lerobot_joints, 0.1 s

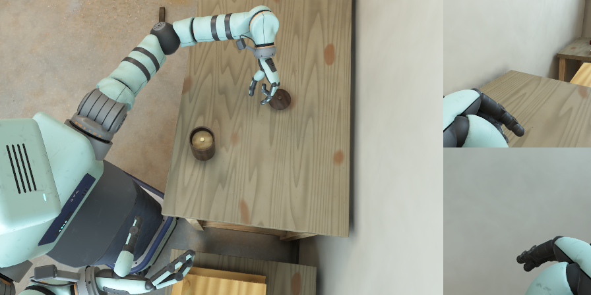R joints 118 62 -51 126 -142 61 -40, 409 62 1323, 6 99 -8, 100 -6 4, 81, tips 13 -10 103, 18 89 104, 3 90 105. L joints -6 74 41 81 -92 107 134, 384 520 974, -11 -64 -76, -98 21 -3, 17, tips 13 -19 104, 13 -60 105, 5 -36 62. Torso joints 174. Camera 503 84 1893, -14 26 -95, 88 48 0
{"right_j1.pos": 117.9, "right_j2.pos": 62.0, "right_j3.pos": -50.6, "right_j4.pos": 125.5, "right_j5.pos": -142.0, "right_j6.pos": 61.4, "right_j7.pos": -40.3, "right_grip.pos": 100, "right_thumb_x.pos": 12.6, "right_thumb_y.pos": -10.3, "right_thumb_z.pos": 103.3, "right_index_x.pos": 17.8, "right_index_y.pos": 89.0, "right_index_z.pos": 104.3, "right_middle_x.pos": 3.4, "right_middle_y.pos": 89.6, "right_middle_z.pos": 105.3, "left_j1.pos": -6.2, "left_j2.pos": 74.4, "left_j3.pos": 40.7, "left_j4.pos": 81.5, "left_j5.pos": -91.9, "left_j6.pos": 106.7, "left_j7.pos": 134.3, "left_grip.pos": 21, "left_thumb_x.pos": 12.8, "left_thumb_y.pos": -18.9, "left_thumb_z.pos": 104.3, "left_index_x.pos": 13.2, "left_index_y.pos": -59.7, "left_index_z.pos": 105.3, "left_middle_x.pos": 5.3, "left_middle_y.pos": -36.4, "left_middle_z.pos": 62.3, "t1.pos": 174.0}

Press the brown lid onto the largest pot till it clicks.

{"right_j1.pos": 117.9, "right_j2.pos": 62.1, "right_j3.pos": -50.6, "right_j4.pos": 125.5, "right_j5.pos": -142.0, "right_j6.pos": 61.3, "right_j7.pos": -40.3, "right_grip.pos": 100, "right_thumb_x.pos": 12.6, "right_thumb_y.pos": -10.3, "right_thumb_z.pos": 103.3, "right_index_x.pos": 17.8, "right_index_y.pos": 89.0, "right_index_z.pos": 104.3, "right_middle_x.pos": 3.4, "right_middle_y.pos": 89.6, "right_middle_z.pos": 105.3, "left_j1.pos": -2.2, "left_j2.pos": 74.6, "left_j3.pos": 36.7, "left_j4.pos": 71.3, "left_j5.pos": -92.5, "left_j6.pos": 102.8, "left_j7.pos": 134.9, "left_grip.pos": 21, "left_thumb_x.pos": 13.5, "left_thumb_y.pos": -18.8, "left_thumb_z.pos": 104.3, "left_index_x.pos": 13.1, "left_index_y.pos": -59.6, "left_index_z.pos": 105.3, "left_middle_x.pos": 5.3, "left_middle_y.pos": -36.6, "left_middle_z.pos": 61.9, "t1.pos": 174.0}
